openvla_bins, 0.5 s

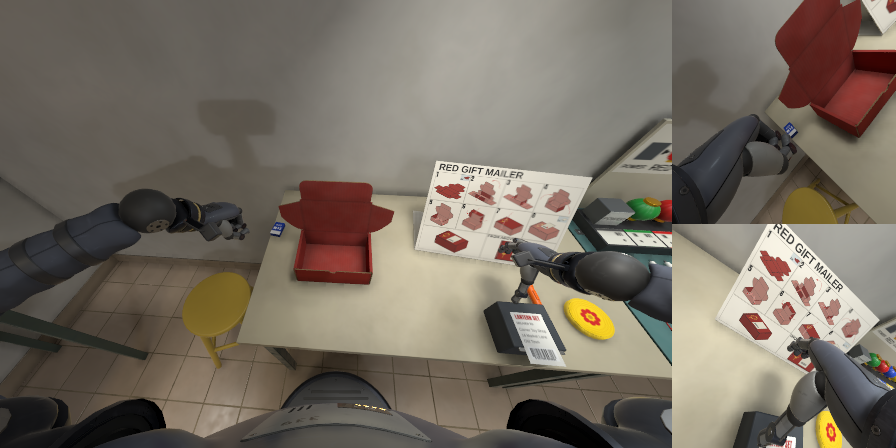R 428 122 555, 0 64 77, 27 -74 62, 96, tips 15 -22 117, 21 115 119, 4 116 119, -12 118 115, -28 114 95. L -253 35 577, 0 64 77, -40 70 -59, 0, tips 34 -65 102, 21 -42 64, 5 -40 64, -10 -37 59, -22 -37 55. Base. Head 0 50. Camera 1441, 0 -64 -77

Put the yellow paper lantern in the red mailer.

215 147 123 128 164 171 255 128 128 128 128 128 128 128 129 128 128 128 128 128 128 128 128 128 128 128 128 128 0 128 128 128 128 128 128 128 128 128 128 128 128 128 128 128 128 128 128 128 128
